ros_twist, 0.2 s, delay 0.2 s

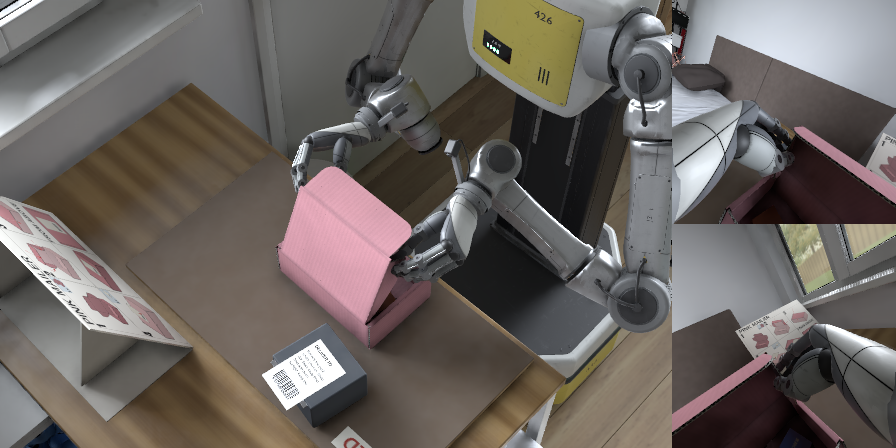R 540 -99 177, 81 43 -40, 54 -82 20, 6, tips 17 43 133, 25 69 138, 7 62 138, -12 57 130. L 540 102 175, 81 -43 -40, -54 -81 -21, 7, tips 18 -45 133, 25 -72 138, 7 -64 138, -12 -57 130. Base. Camera 1228 713 1591, -39 -43 -82, -70 71 -4

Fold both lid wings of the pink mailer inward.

right_twist: {linear: {x: -0.047, y: -0.024, z: -0.091}, angular: {x: 0.00, y: -0.64, z: -0.03}}
right_gripper: {position: 0.000}
right_thumb: {thumb_x: 0.000, thumb_y: 0.000, thumb_z: 0.000}
right_index: {index_x: 0.000, index_y: 0.000, index_z: 0.000}
right_middle: {middle_x: 0.000, middle_y: 0.000, middle_z: 0.000}
right_ring: {ring_x: 0.000, ring_y: 0.000, ring_z: 0.000}
left_twist: {linear: {x: -0.044, y: 0.022, z: -0.094}, angular: {x: 0.02, y: -0.59, z: 0.00}}
left_gripper: {position: 0.000}
left_thumb: {thumb_x: -0.001, thumb_y: 0.005, thumb_z: 0.002}
left_index: {index_x: 0.000, index_y: 0.000, index_z: 0.000}
left_middle: {middle_x: 0.000, middle_y: 0.000, middle_z: 0.000}
left_ring: {ring_x: 0.000, ring_y: 0.000, ring_z: 0.000}
cmd_vel: {linear: {x: 0.000, y: 0.000}, angular: {z: 0.00}}
